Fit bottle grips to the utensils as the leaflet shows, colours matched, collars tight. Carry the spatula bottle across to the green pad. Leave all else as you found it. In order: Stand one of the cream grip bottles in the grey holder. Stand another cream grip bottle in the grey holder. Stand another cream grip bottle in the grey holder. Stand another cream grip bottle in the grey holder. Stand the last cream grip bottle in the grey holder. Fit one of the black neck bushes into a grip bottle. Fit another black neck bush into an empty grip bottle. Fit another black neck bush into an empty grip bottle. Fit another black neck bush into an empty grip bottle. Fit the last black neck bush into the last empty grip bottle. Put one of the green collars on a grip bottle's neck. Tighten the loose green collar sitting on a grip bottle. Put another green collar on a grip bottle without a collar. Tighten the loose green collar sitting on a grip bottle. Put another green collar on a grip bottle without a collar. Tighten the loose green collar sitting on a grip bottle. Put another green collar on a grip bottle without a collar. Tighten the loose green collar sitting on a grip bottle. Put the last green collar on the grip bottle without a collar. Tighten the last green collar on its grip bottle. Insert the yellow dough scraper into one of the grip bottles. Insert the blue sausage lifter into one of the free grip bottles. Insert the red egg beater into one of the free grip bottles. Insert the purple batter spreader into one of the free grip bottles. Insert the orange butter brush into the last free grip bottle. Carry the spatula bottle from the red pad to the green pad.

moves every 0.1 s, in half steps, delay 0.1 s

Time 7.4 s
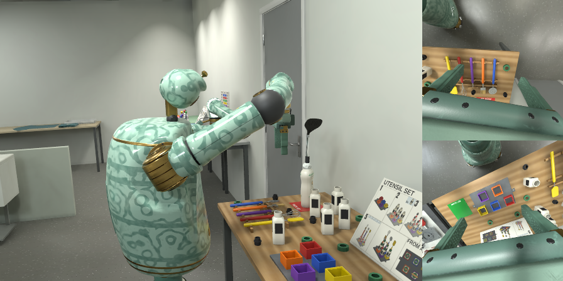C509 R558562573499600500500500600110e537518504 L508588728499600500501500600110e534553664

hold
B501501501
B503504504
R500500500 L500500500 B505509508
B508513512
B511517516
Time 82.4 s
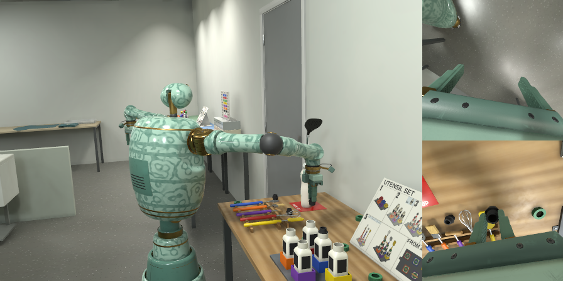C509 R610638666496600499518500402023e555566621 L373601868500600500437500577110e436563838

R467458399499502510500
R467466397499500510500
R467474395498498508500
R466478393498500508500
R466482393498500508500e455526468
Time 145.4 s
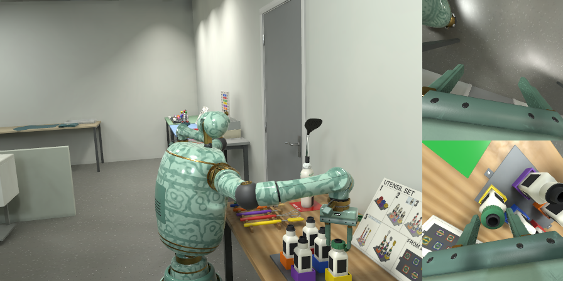C509 R599637544500600500401500517053e528594555 L456634855499600500467500594110e511595812

R500500500500386500500
R500500500498386501500
R500500500499386498500
R497498499499386498500e497494499
R499498498500384500500
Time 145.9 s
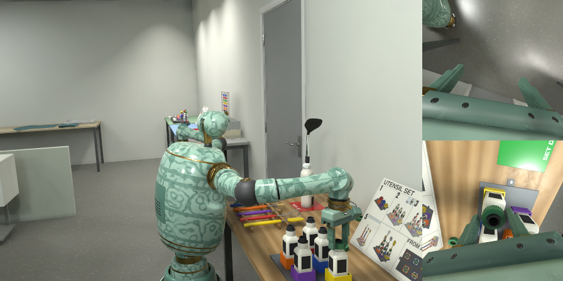C509 R598637544500600500428500431053e527591555 L456634855499600500467500594110e511595812

R500500500500386500500
R500500500500386500500
R499498498499386498500e500496500
R499498498499386498500
R500500500499386498500
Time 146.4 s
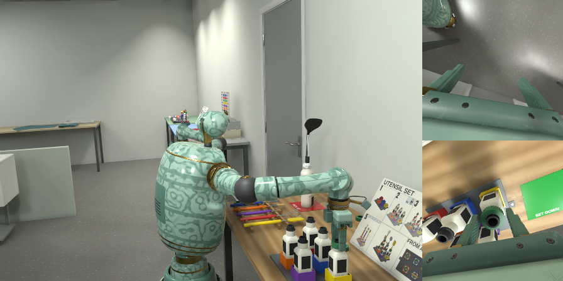C509 R599637544500600500524500403053e527589555 L456634855499600500467500594110e511595812

R498500501500386500500
R498498501500386500500
R499498498500386500500e501494502
R499500498500386500500
R500500500499386498500
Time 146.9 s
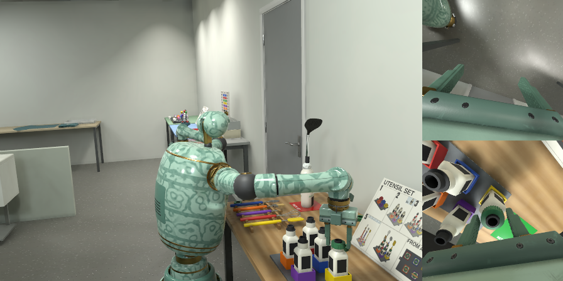C509 R599638544500600501596500471053e527586556 L456634855499600500467500594110e511595812

R500498500499386498500e498490501
R498498501500390500500
R499500498498402501460
R499500498498436501460
R500498500500472500460
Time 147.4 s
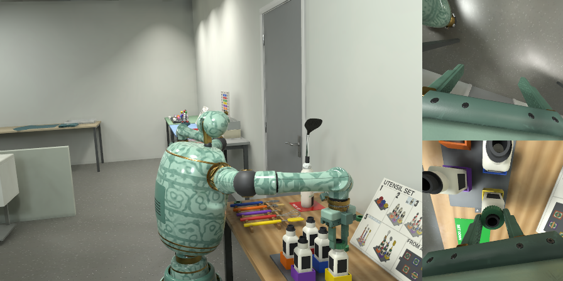C509 R599638544500600500583500555042e527584556 L456634855499600500467500594110e511595812

hold
hold
hold
R498500501500546500500e499510498
R498500501500592500500
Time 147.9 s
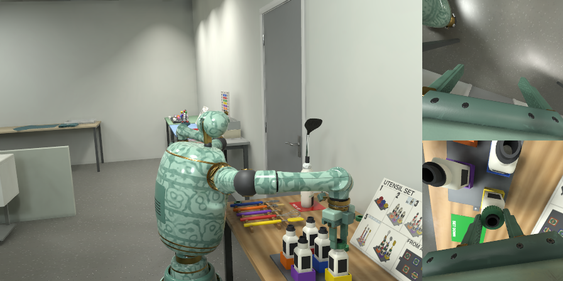C509 R599637544500600500588500548042e527584556 L456634855499600500467500594110e511595812

R500500500500614500500
R500500500502614499500e501512497
R500500500502614499500
R498500501502616499500
R498500501500616500500e501512497
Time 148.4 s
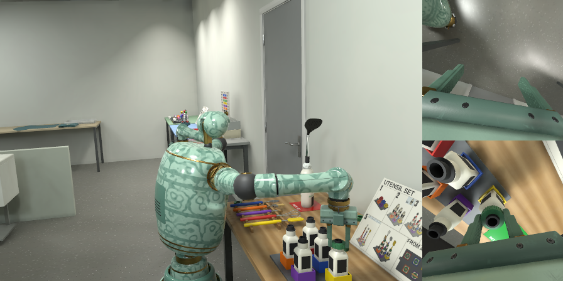C509 R598638544500600500586500449042e527587556 L456634855499600500467500594110e511595812

R500500500502616499500
R500500500503614501500
R500500500503614501500
R499500503502616499500e501514497
R499500503502614499500
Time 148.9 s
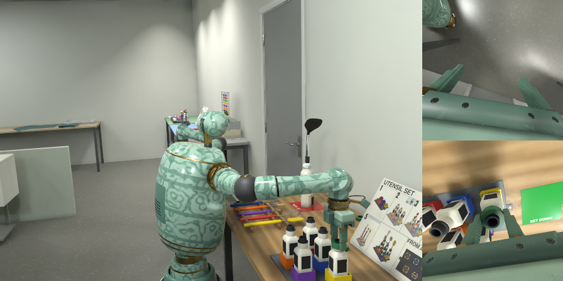C509 R598638544500600499499499400042e527590555 L456634855499600500467500594110e511595812

R499500503502614499500
R500500500503616501500
R500500500503614501500e506514499
R500500500502614499500
R500500500502616499500
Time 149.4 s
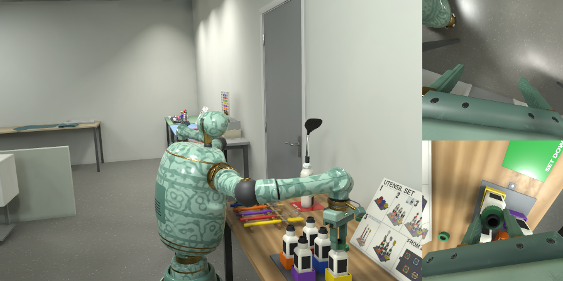C509 R598638544499600500413499451042e528592555 L456634855499600500467500594110e511595812

R500500500502614499500
R500500500502614499500
R500502500500614500500e502514499
R500500500500616500500
R501500502500616500500
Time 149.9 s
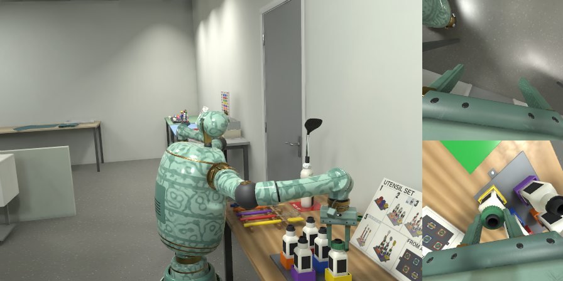C509 R598638544499600500414500550042e528595555 L456634855499600500467500594110e511595812

R500500500500616500500
R500502500502614499500e497514499
R500502500502614499500
R500500500500614500500
R500502500500608500500
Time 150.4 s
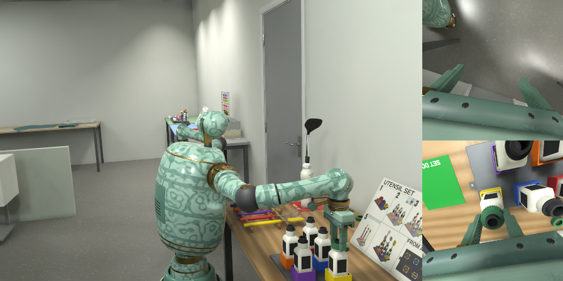C509 R598638544500600500500500600042e528597555 L456634855499600500467500594110e511595812

R500502500502594499512
R500502500502556499500
R500500500500522500500
hold
R498498501500492500500
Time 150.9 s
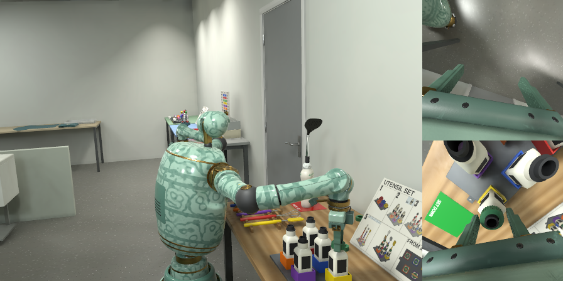C509 R599638544500600500544500590054e528597555 L456634855499600500467500594110e511595812

R499500498500452500500e500504500
R499500498500410500500
R500498500500390500500
R498498501500386500500
R499500498500386500500
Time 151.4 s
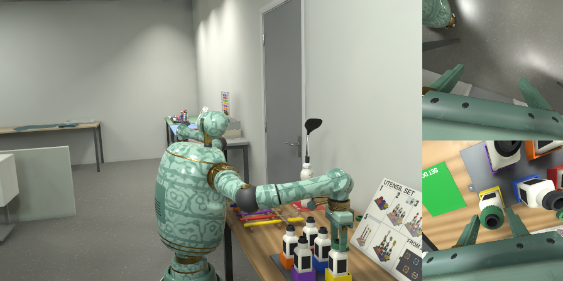C509 R598638544500600500461500592054e528596555 L456634855499600500467500594110e511595812

R499500498499386498500e497498499
R500500500499386498500
R500498500499386498500
R500498500498386501500
R498498501498386501500
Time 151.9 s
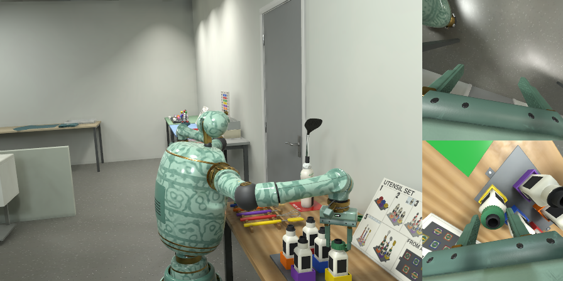C509 R599638544500600500401500513054e528594555 L456634855499600500467500594110e511595812

R500500500500386500500
R499500498499386498500e496496500
R499500498499384498500
R500498500500384500500
R498498501500386500500
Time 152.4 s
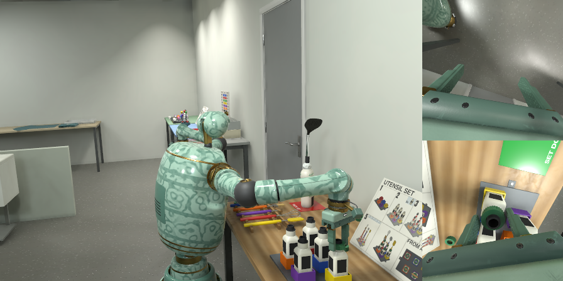C509 R599638544500600500431500428054e528591555 L456634855499600500467500594110e511595812

R498498501499386498500e497494499
R499500498499386498500
R500500500500386500500
R500500500500386500500
R500498500500386500500e497494502
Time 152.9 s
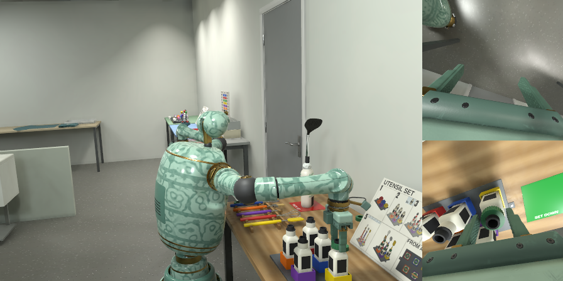C509 R599639544500600500528500404054e527589555 L456634855499600500467500594110e511595812

R499498498499386498500
R500500500499384498500
R498498501500386500500
R498498501500392500500e503494501
R499500498500430500500
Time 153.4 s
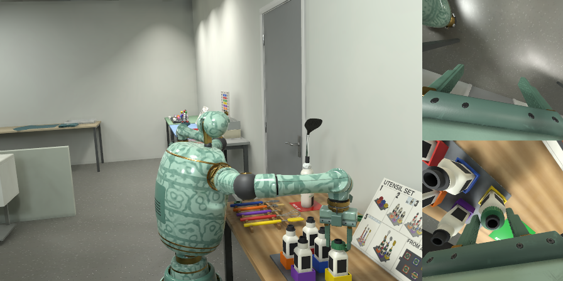C509 R598638544500600500598500481054e527586556 L456634855499600500467500594110e511595812

R500500500500470500460
R500500500500490500460
R500498500500496500460
R499500498500498500490
R497500499500500500490
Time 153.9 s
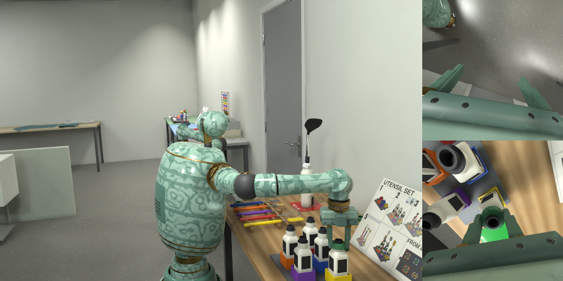C509 R599638544500600500599500489042e527586556 L456634855499600500467500594110e511595812

R498498501500500500490
hold
R500500500
hold
hold
R500500500500546500500
